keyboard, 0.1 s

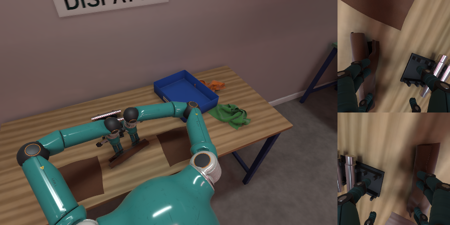R -211 909 696, -20 95 24, 63 32 -71, 100, tips 0 -59 146, 12 58 147, -12 57 147. L -287 907 631, -21 95 24, -63 -32 71, 100, tips 0 59 146, 12 -59 146, -12 -58 147. Base. Camera 977, 1 72 69, 100 -1 0

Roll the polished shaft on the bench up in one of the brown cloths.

R> d2 r2 s2 L> d2 r2 s2 x1
